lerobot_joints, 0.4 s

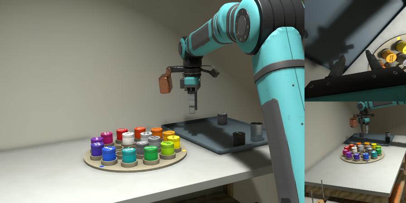R joints 13 18 82 0 80 -66, 822 -177 111, 0 1 -100, -80 60 1, 60. Camera -281 459 362, 91 -39 -17, -40 -92 -5
{"j1.pos": 13.2, "j2.pos": 18.5, "j3.pos": 81.5, "j4.pos": 0.3, "j5.pos": 80.1, "j6.pos": -66.3, "grip.pos": 54}

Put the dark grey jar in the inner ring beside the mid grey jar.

{"j1.pos": 19.0, "j2.pos": 26.3, "j3.pos": 70.0, "j4.pos": 0.2, "j5.pos": 83.6, "j6.pos": -79.7, "grip.pos": 54}
